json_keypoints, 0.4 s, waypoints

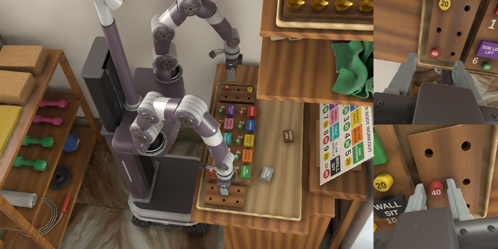R 368 -276 820, -1 0 -100, 1 -100 0, 36. L 340 266 918, -1 -1 -100, 0 -100 1, 60. Base. Camera 514 -1093 2443, -18 56 -81, 98 17 -10
{"right": {"points": [369.5, -276.6, 940.0, 368.0, -248.4, 820.1, 368.3, -304.5, 820.0]}, "left": {"points": [341.4, 267.1, 1038.1, 340.3, 225.9, 918.5, 340.5, 306.0, 917.7]}, "base": [0.0, 0.0, 0.000]}

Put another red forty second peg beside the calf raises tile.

{"right": {"points": [369.6, -276.4, 940.0, 368.2, -266.3, 820.0, 368.1, -286.4, 820.0]}, "left": {"points": [341.5, 266.9, 1038.1, 340.3, 225.7, 918.5, 340.5, 305.8, 917.7]}, "base": [-0.2, 0.0, 0.000]}
